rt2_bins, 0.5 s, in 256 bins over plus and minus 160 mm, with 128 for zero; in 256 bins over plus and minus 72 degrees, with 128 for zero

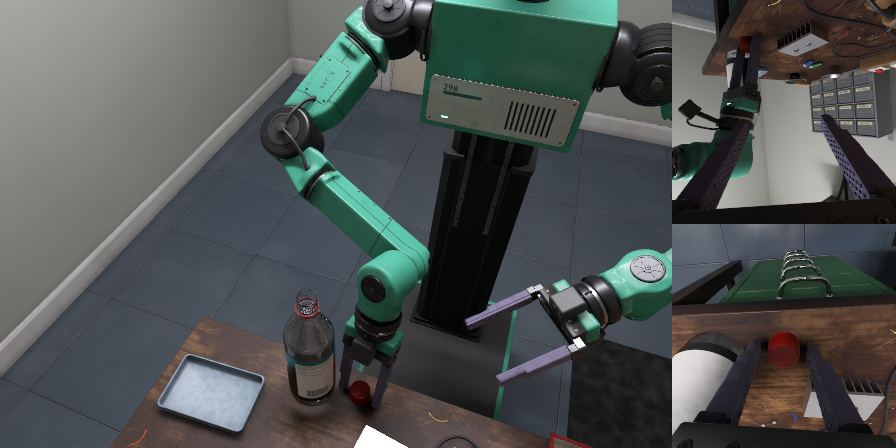R 489 -90 769, 26 -4 -97, 16 99 0, 50. L 445 79 928, 58 -74 -34, 79 61 -1, 80. Camera 878 26 1540, -67 -27 -70, -37 93 0

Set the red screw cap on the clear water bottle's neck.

0 128 128 128 128 128 128 180 128 128 128 128 128 128 0
